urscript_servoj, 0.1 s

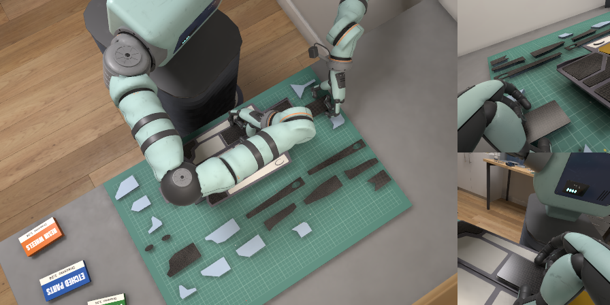R joints 103 52 -79 104 -97 134 58, 394 -152 44, -18 -47 -86, -94 35 0, 21, tips 14 16 91, 14 62 92, 5 37 55. L joints 76 65 -56 120 83 -56 77, 522 59 18, -20 -46 -87, -92 39 0, 30, tips 13 -10 91, 13 -68 92, 5 -36 62. Torso joints 105. Base. Camera 584 -419 1016, -17 21 -96, 78 62 0
servoj([1.7912, 0.9104, -1.3841, 1.8092, -1.6878, 2.3307, 1.0200]) # right
rq_move(187) # right
set_thumb([0.014, 0.016, 0.091]) # right
set_index([0.014, 0.062, 0.092]) # right
set_middle([0.005, 0.037, 0.055]) # right
servoj([1.3323, 1.1412, -0.9788, 2.0979, 1.4505, -0.9753, 1.3525]) # left
rq_move(160) # left
set_thumb([0.013, -0.010, 0.091]) # left
set_index([0.013, -0.068, 0.092]) # left
set_middle([0.005, -0.036, 0.062]) # left
set_torso([0.105])
set_base([0.000, 0.000, 0.0000])

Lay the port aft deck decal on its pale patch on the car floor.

rq_move(186) # right
set_thumb([0.014, 0.015, 0.091]) # right
set_index([0.014, 0.063, 0.092]) # right
set_middle([0.005, 0.037, 0.056]) # right
rq_move(195) # left
set_thumb([0.014, -0.020, 0.091]) # left
set_index([0.014, -0.064, 0.092]) # left
set_base([0.000, 0.000, 0.0005])
